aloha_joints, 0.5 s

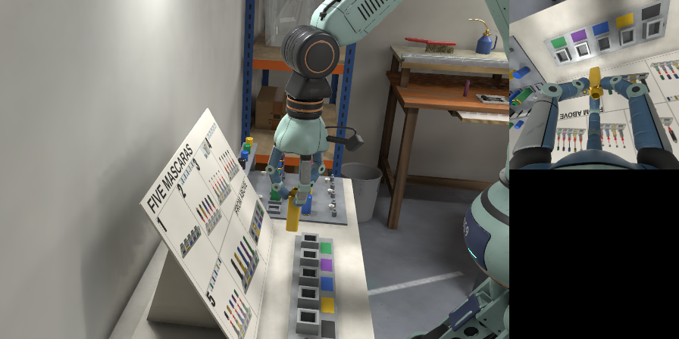R joints -23 24 102 -5 47 -19, 445 184 164, 1 -1 -100, 71 71 0, 20, tips 0 -16 146, 15 10 146, -16 10 146. Torso joints 280. Base. Camera 430 977 559, 10 -91 -41, -99 -13 4
[-0.394, 0.413, 1.783, -0.091, 0.822, -0.335, 0.14, 0.000, -0.016, 0.146, 0.015, 0.010, 0.146, -0.016, 0.010, 0.146, 0.280, 0.000, 0.000, 0.000]

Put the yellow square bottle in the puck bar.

[-0.571, 0.466, 1.692, -0.103, 0.872, -0.155, 0.03, 0.000, -0.001, 0.139, -0.002, -0.002, 0.135, 0.002, -0.001, 0.135, 0.280, 0.000, 0.000, 0.000]
